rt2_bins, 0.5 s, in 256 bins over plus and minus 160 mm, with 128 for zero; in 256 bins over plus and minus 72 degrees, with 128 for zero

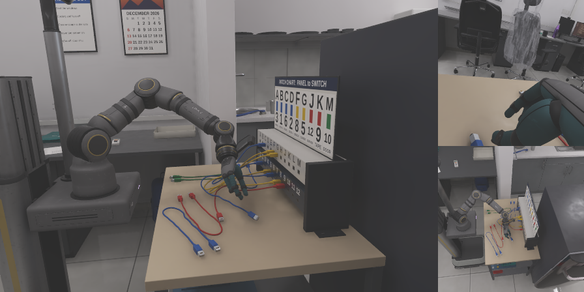R 505 -190 76, 40 -36 -84, -55 -83 9, 13, tips 13 22 105, 13 57 105, 5 37 62. Base. Camera 352 -933 394, 12 97 -23, 99 -13 -3

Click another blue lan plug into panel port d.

0 129 141 110 117 120 116 217 128 128 128 128 128 128 128 128 128 128 128 128
